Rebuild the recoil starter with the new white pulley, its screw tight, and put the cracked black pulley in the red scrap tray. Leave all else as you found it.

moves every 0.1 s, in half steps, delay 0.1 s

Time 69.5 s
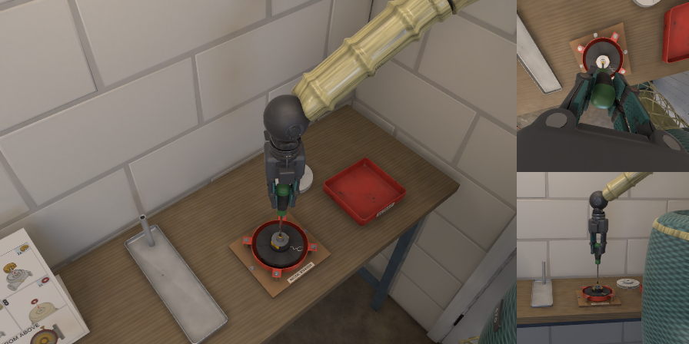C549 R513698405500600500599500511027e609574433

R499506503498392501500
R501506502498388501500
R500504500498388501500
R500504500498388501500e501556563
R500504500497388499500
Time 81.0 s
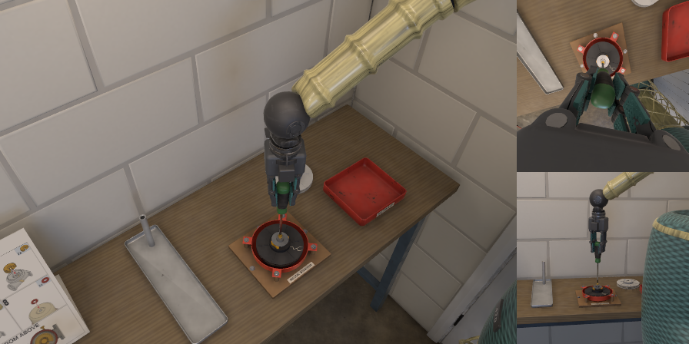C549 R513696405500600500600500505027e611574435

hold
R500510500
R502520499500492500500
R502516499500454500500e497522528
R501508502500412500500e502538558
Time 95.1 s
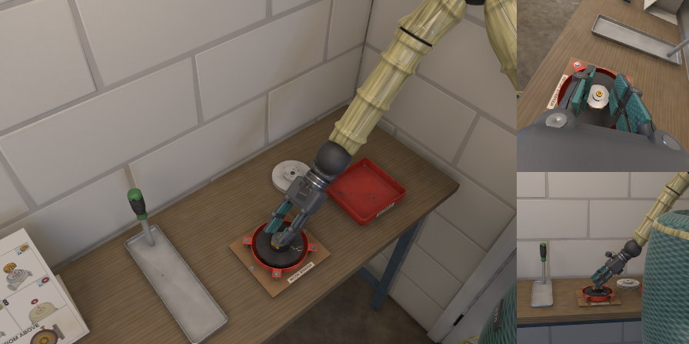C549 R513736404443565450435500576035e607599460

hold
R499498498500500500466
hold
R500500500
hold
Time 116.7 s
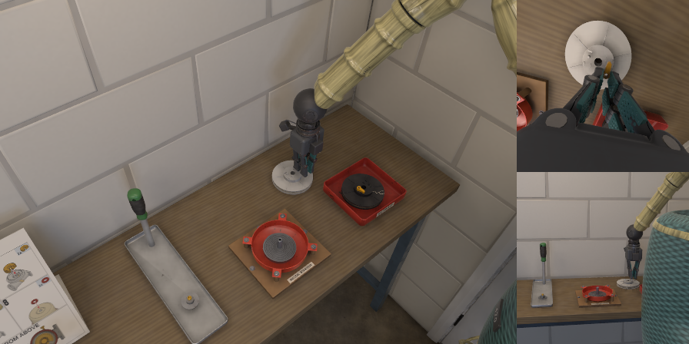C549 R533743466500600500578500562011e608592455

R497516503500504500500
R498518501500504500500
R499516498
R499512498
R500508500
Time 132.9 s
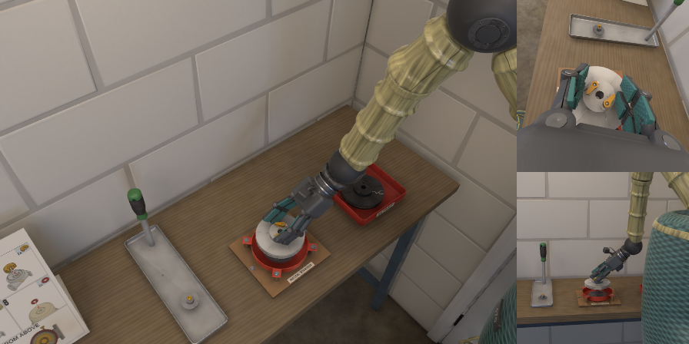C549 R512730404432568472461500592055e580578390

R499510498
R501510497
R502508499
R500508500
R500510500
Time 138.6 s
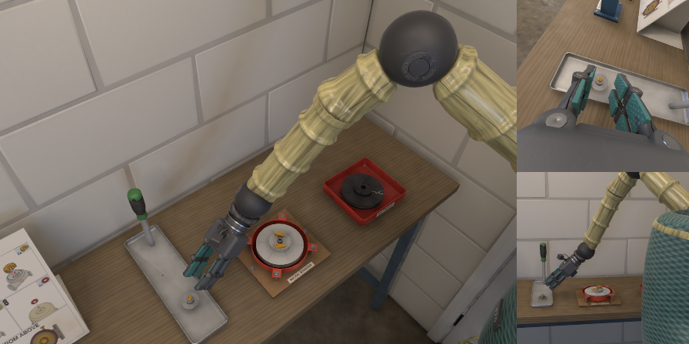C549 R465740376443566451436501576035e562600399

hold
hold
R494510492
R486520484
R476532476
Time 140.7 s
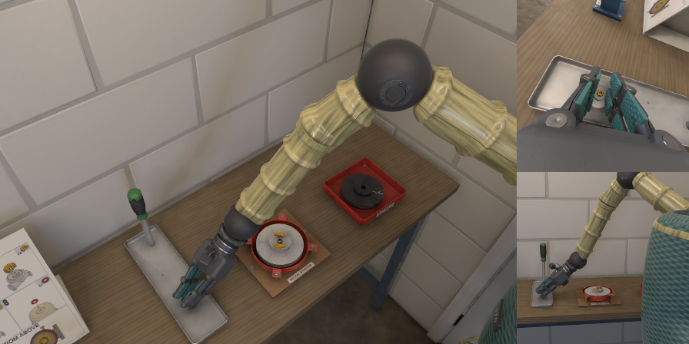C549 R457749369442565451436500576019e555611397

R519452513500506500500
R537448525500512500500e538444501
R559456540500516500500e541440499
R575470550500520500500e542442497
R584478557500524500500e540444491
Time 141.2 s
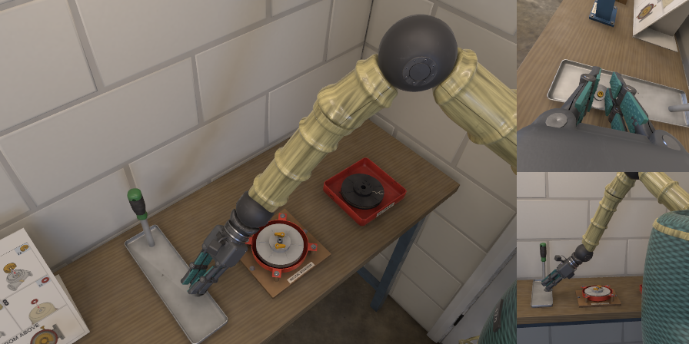C549 R465739374438565456442500581019e563599397

R587482558499526498500e538450481
R589484557501526497500e535454476
R589488557502524499500e532460477
R590488556500524500500e528464479
R590490556500524500500
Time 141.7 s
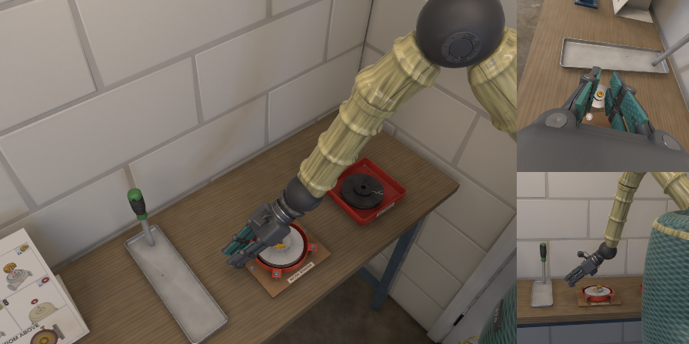C549 R488734389430565471462500593019e573585392

R588490555502522499500
R581492550502520499500
R562496536499516498500
R539498524500510500500
R518498512
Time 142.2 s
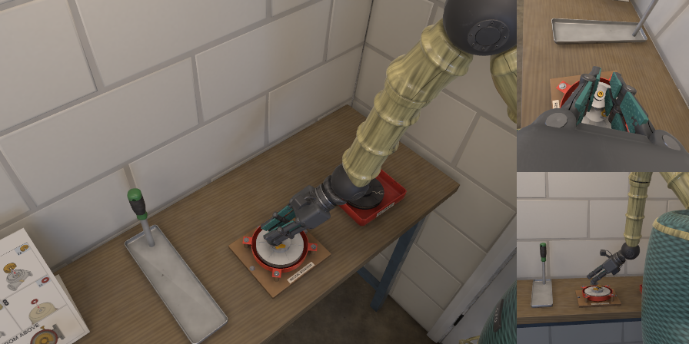C549 R510731403426565485480500598019e579579390

R505500502500502500500
hold
hold
hold
hold
R500502500
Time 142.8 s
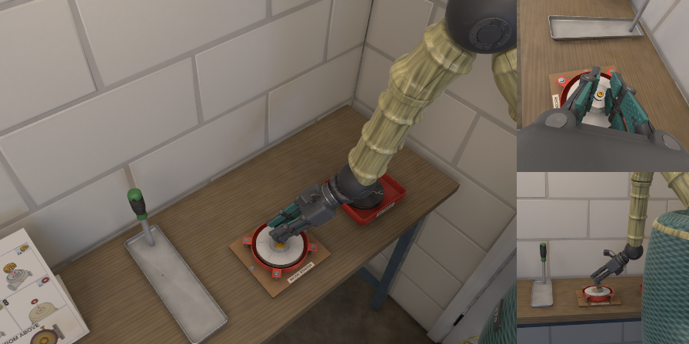C549 R513731404425565487483500598019e579578390

R500506500
R500508500
R498508501
R500508500
R500510500
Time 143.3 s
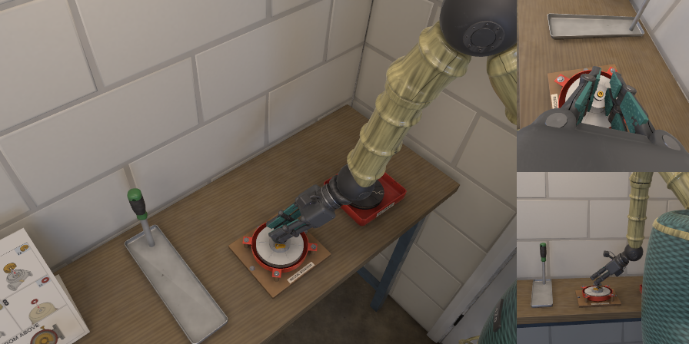C549 R512733405425565487483500598019e578580390

R502510499
R499510498
R499508498
R500506500
hold
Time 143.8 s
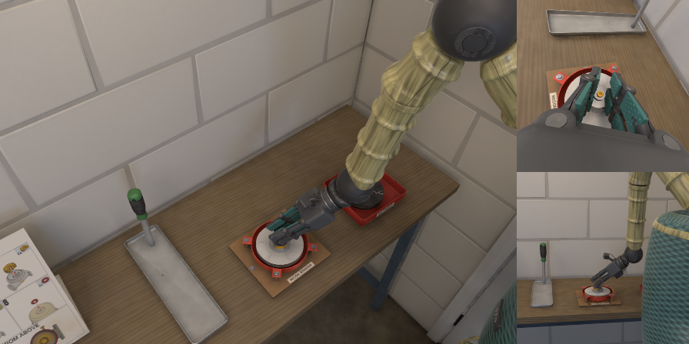C549 R513736405425565487483500598019e576582390

hold
hold
R499500498500500500515
hold
hold
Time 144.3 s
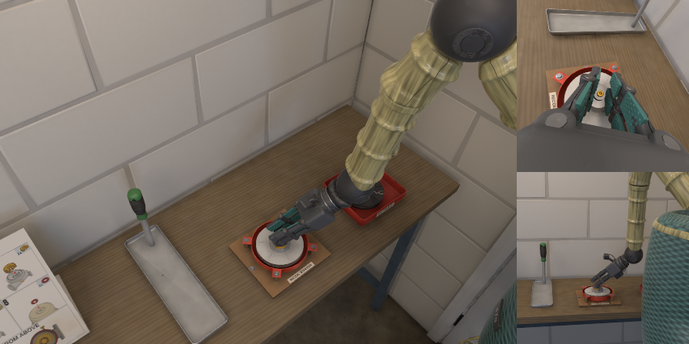C549 R513736405425565487483500598022e575582391

hold
hold
hold
R500486500
R496468500499502498500
R484450503498506495500
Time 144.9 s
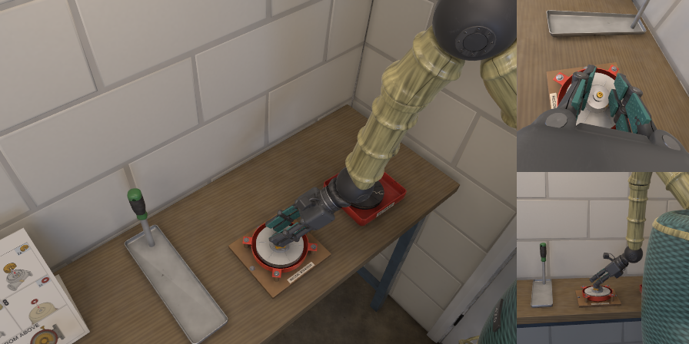C549 R512734405425565487483500599034e576581390

R469442503498510490500
R446442506495516485500
R427446508493520479500
R416450508492520477500
R413452510491520475522
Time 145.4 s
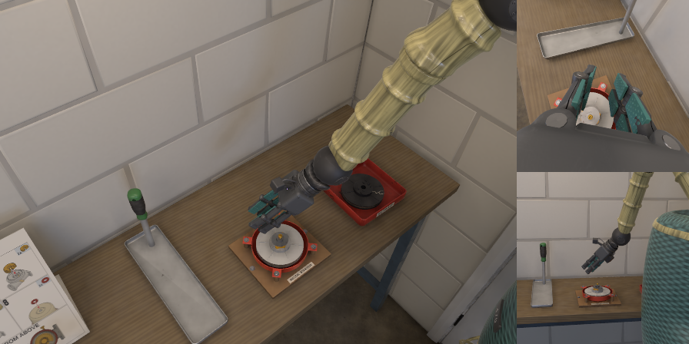C549 R499720406434574493497506600034e589571393

R410454509493518475500
R410454509493514475500
R410458509493510475500e497564626
R410460509495506474500e474570590
R409462503495502474500e454572555
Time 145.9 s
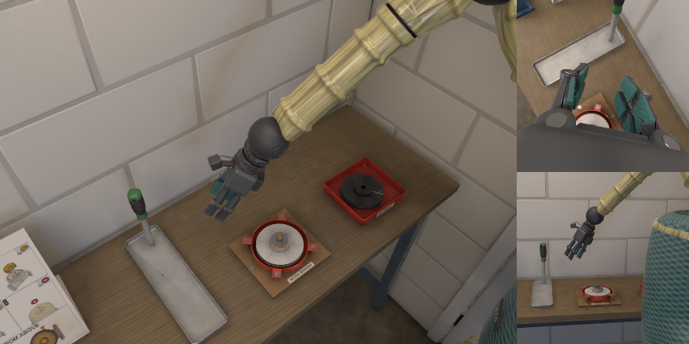C549 R474707409452588496512511599056e594579424

R409464503497500473500
R407468502499496472500
R405470503501494473500e416590498
R408474504504490474500e411594480
R413478506507488475500
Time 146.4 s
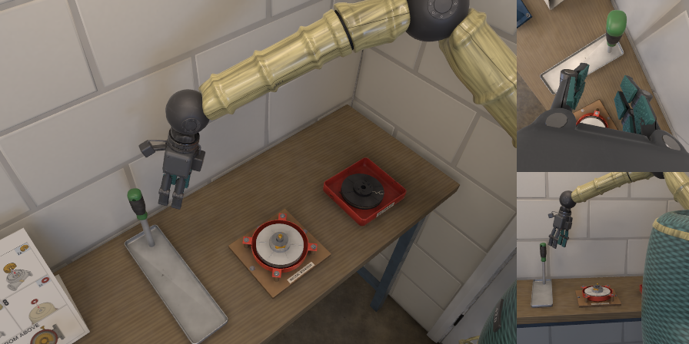C549 R449698410477597494513509599056e577600432

R422482502507486477500
R431486498509486481500
R440488498509488485500
R454492499508490488500
R469496498507492490500e457570451
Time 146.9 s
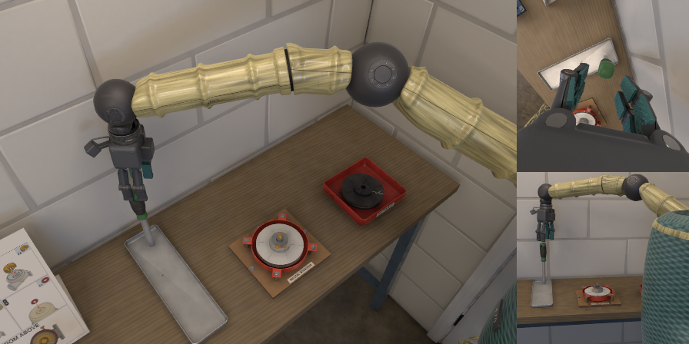C549 R431693411497600498502503600056e554624416

R484498498
hold
hold
hold
hold
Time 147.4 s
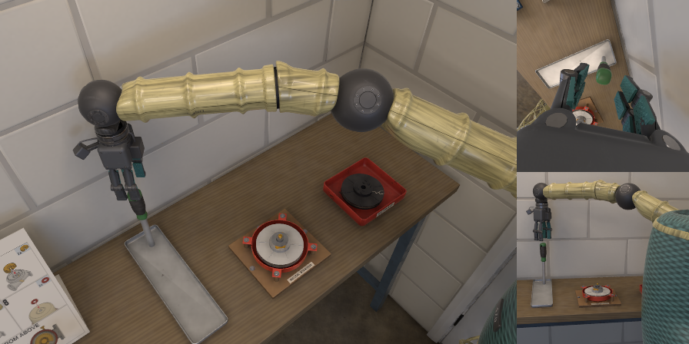C549 R428693411500600500500500600056e548634409

R498512501500498500500
R498526501500496500500
R498546501500494500500
R497558499501494502500
R499558498500496500500
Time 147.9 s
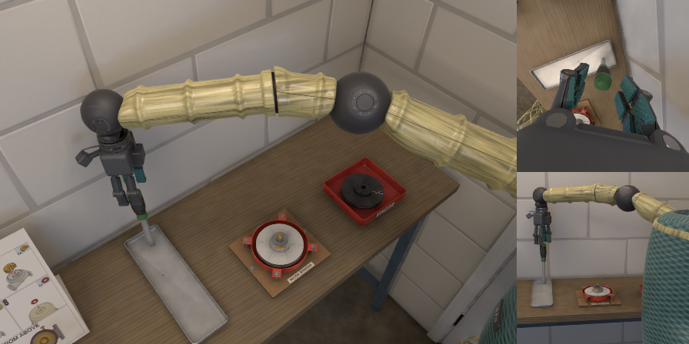C549 R427700411500600500496500600056e547636410

R500544500500498500500
R500530500
R500516500
R501506497
hold
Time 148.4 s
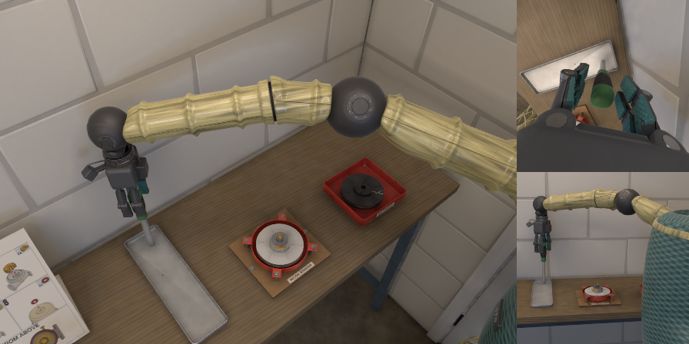C549 R427709411500600500495500600056e547640412

R500500500
hold
R500500500500500500460
R501498497500500500460
R502498499500500500460
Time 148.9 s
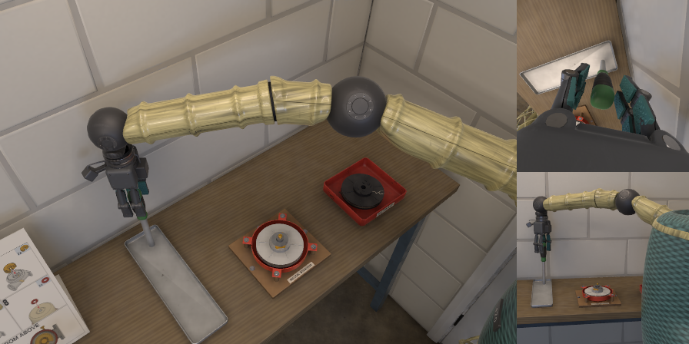C549 R427709411500600500495500600047e547640412

R500498500500500500465
hold
hold
hold
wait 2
R500484500
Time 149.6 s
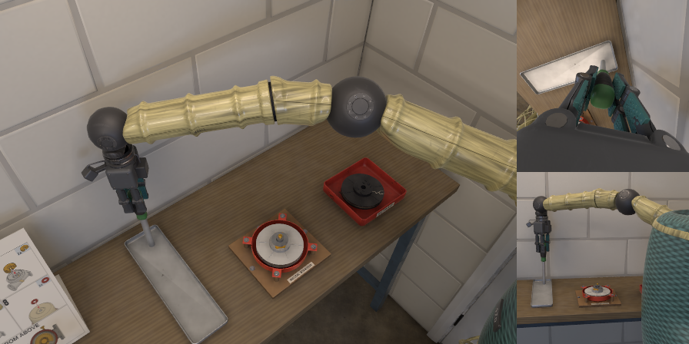C549 R427709411500600500495500600028e547640412

R500464500
R502436499
R501416497
R502400499500498500500
R504400498
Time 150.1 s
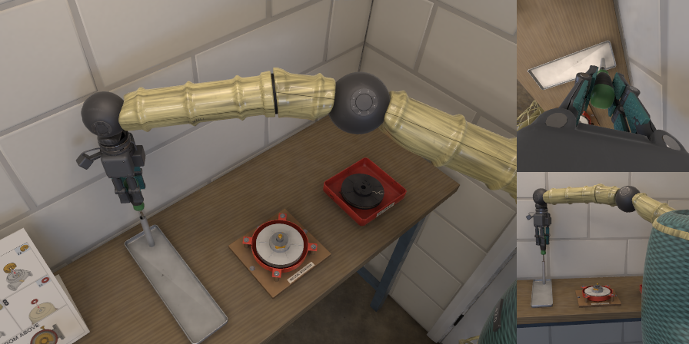C549 R427697411500600500495500600028e547636410

R516412502500492500500
R531426502500484500500e531436517
R554444504500476500500
R571458502500470500500
R581470501498466501500
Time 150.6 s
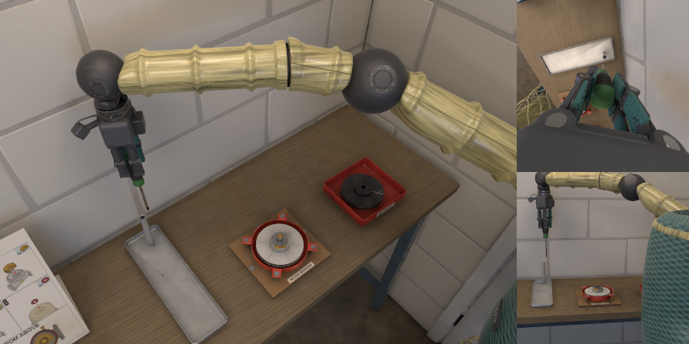C549 R434676411500600501483499599028e554622413

R585478500497464499500
R587486499499464498500
R590492495499464498500e574448559
R593500494499464498500e574456559
R598506494499464498500e574464559
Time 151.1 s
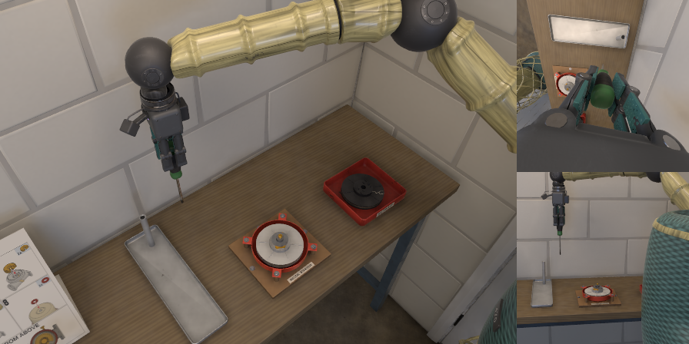C549 R456671411499600500452499588028e575603431

R600516493499464498500e572472560
R599522491499466498500e571480558
R598530490497468499500e566488556
R598536490499470498500
R595542489499472498500
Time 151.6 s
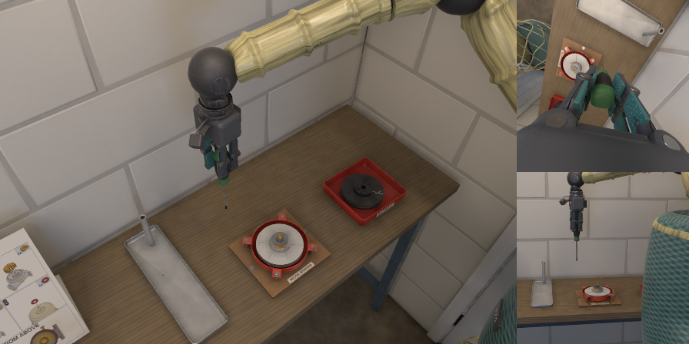C549 R483676409499600500427499568028e595595447

R591546488499474498500
R586550486499476498500
R577548486499478498500
R559538489499484498500
R537524495499488498500
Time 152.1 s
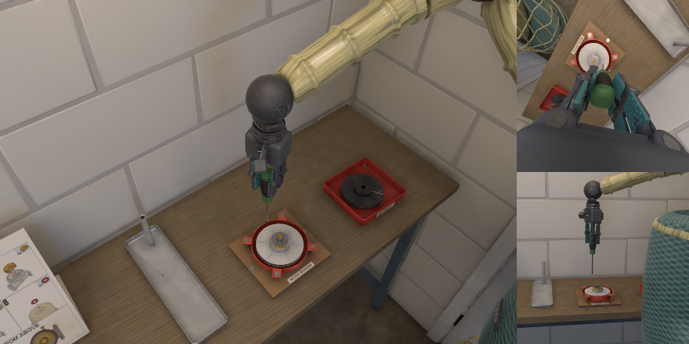C549 R507688406499600500413499549028e609596459

R516512497499472498500
R504504498499450498500
R500500500500428500500
R499498498500414500500e497532523
R501498497500408500500
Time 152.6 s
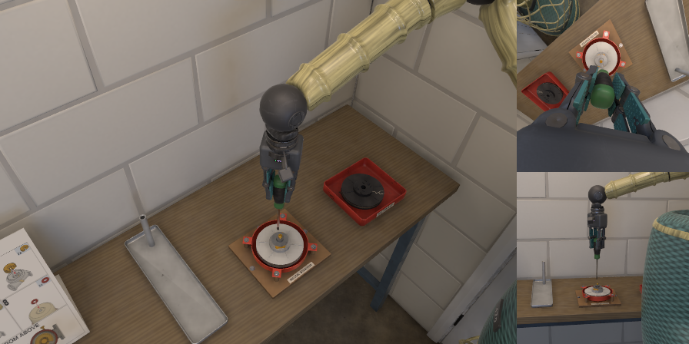C549 R512692405500600500401500513028e611601464

R499500498500404500500
R500500500498404501500
R500500500498404501500
R500500500500406500500
R499500498500408500500
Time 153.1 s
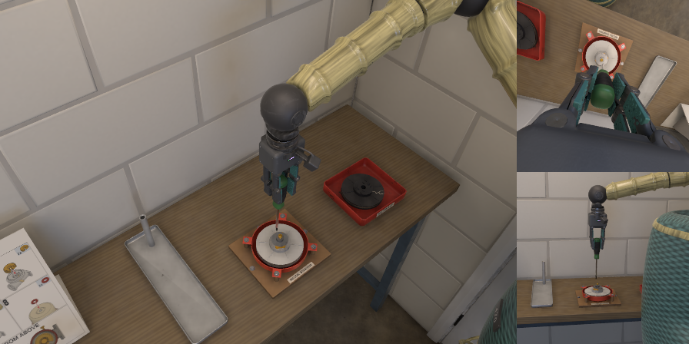C549 R512691405500600500427500431028e610611471

R498498496500420500500
R500500500500438500500
R500498500500466500500
hold
R501500497500498500500
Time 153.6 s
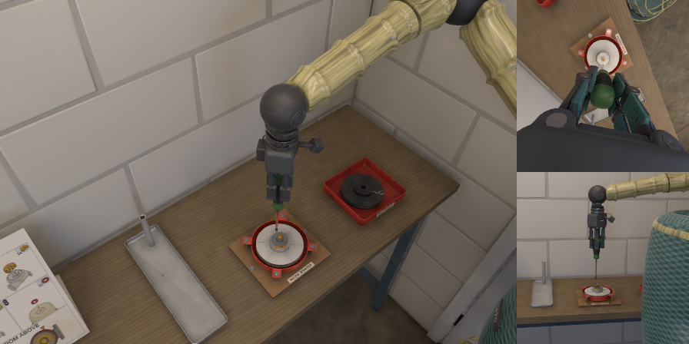C549 R512691405500600500482500402028e608618474

hold
hold
R503502501
R507508501
R511516500
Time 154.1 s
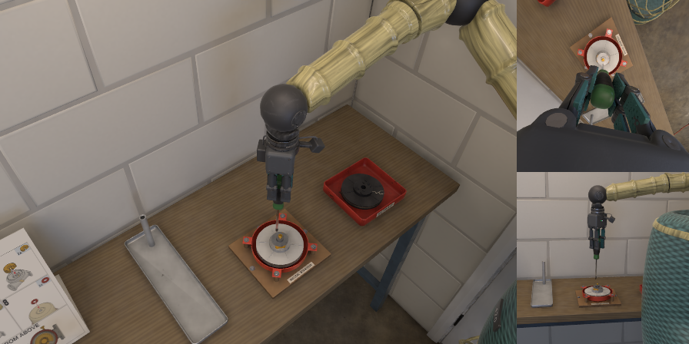C549 R512692405500600500483500401028e609618474

R511520500
R509520500
R504518500
R502514499
R500508500500504500500
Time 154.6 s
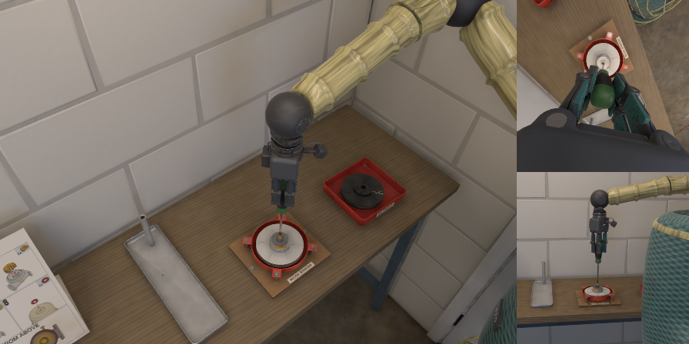C549 R514697405500600500483500401028e609620476

R499506498502526499500
R499506498502552499500
R499506498502576499500
R499506498502594499500e500464480
R498506496502602499500
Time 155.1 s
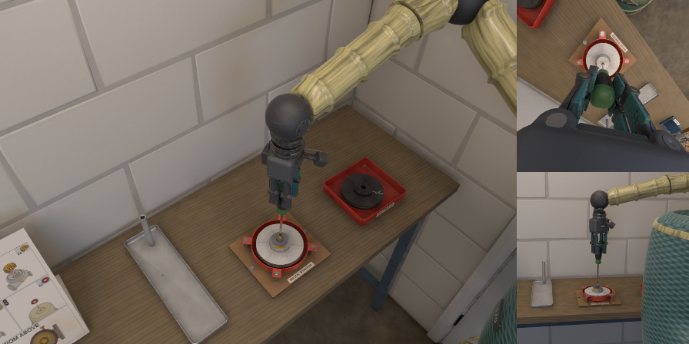C549 R514697405500600500450500413028e609617474

R498506496502604499500
R497506497502604499500
R497506499500602500500
R498506501500602500500
R497506499502604499500e500456465
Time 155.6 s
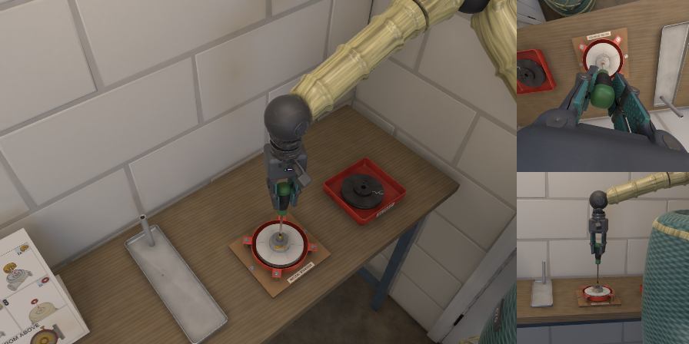C549 R514697404500600500401500490028e610607468

R496508500502604499500
R497508499502604499500
R498508501502604499500
R499508503502604499500e498450455
R499508503502604499500e497448449
